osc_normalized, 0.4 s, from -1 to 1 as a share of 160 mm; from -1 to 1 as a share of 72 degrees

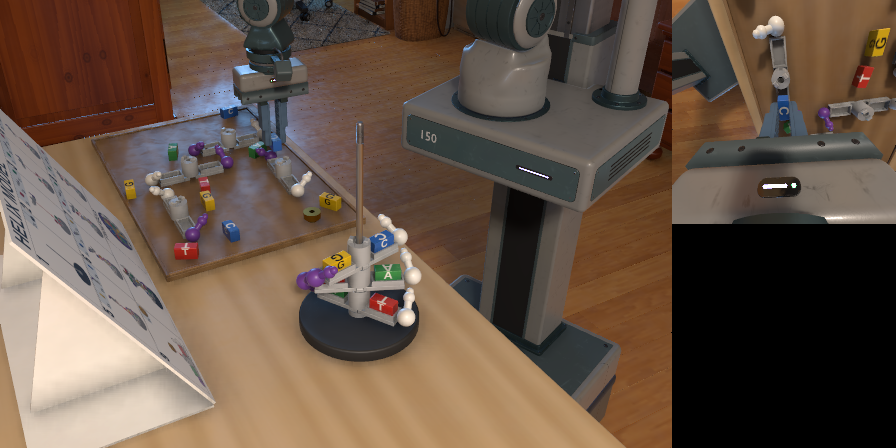R 365 -242 72, 0 -1 -100, 91 -42 0, 14. Camera 1116 574 598, -63 -57 -54, -67 75 -1

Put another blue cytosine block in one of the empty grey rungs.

[-0.002, 0.011, -0.204, 0.000, 0.000, 0.000, 1.00]
